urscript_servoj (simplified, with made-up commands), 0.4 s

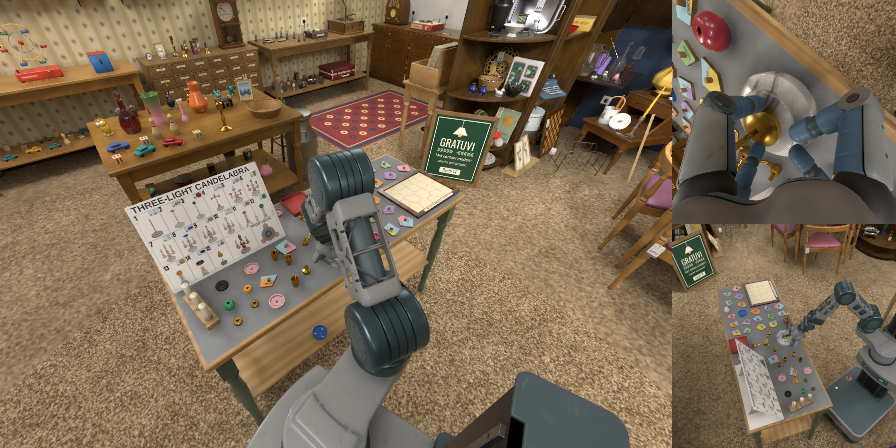R joints 97 -62 38 117 17 3 -99, 336 -494 42, 11 -44 -89, 52 79 -33, 48, tips 0 -46 158, 21 0 124, 0 21 124, -54 0 159. Torso joints 581. Base. Head -59 42. Camera -17 92 800, 38 -63 -68, -85 -52 0
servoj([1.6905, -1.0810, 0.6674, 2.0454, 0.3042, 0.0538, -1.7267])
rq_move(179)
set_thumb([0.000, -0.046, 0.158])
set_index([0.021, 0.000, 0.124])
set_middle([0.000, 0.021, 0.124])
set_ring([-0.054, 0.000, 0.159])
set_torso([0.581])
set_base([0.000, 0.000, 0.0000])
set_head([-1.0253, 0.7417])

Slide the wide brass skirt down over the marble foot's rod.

servoj([1.6917, -1.0803, 0.6686, 2.0450, 0.2990, 0.0548, -1.7305])
rq_move(142)
set_thumb([0.000, -0.071, 0.157])
set_index([0.020, 0.000, 0.125])
set_middle([0.000, 0.021, 0.125])
set_ring([-0.060, 0.000, 0.159])
set_base([0.000, 0.000, 0.0001])
